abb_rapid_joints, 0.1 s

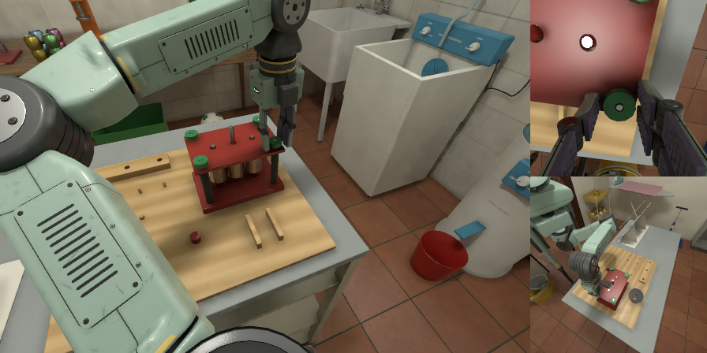R joints -43 115 74 101 62 99 -85, 669 -109 168, 0 0 -100, 37 -93 0, 36. Torso joints 579. Base. Head -10 45. Camera 236 -14 492, 70 -12 -70, -17 -99 0
MoveAbsJ [-42.8,114.8,73.9,100.9,62.3,99.5,-85.4], vmax, fine, tool0;
g_MoveTo 36.3;
Set_torso [579.4];
Set_base [0.0,0.0,0.0];
Set_head [-9.6,44.7];

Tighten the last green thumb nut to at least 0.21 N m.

MoveAbsJ [-42.9,115.4,74.2,100.7,61.9,99.3,-112.5], vmax, fine, tool0;
Set_base [-0.2,0.1,0.0];
